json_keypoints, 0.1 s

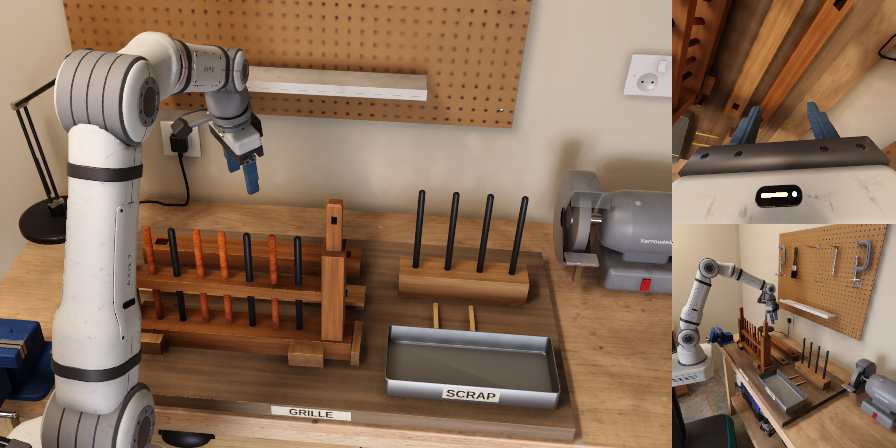R 606 52 265, 18 -1 -98, 61 78 11, 62. Camera -455 -477 1001, 77 26 -58, 32 -95 1
{"arm": {"points": [583.5, 53.2, 383.3, 580.6, 19.7, 261.1, 630.8, 83.8, 269.7]}}

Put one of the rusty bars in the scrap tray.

{"arm": {"points": [564.7, 53.8, 406.3, 570.8, 18.2, 284.7, 610.1, 89.5, 293.4]}}
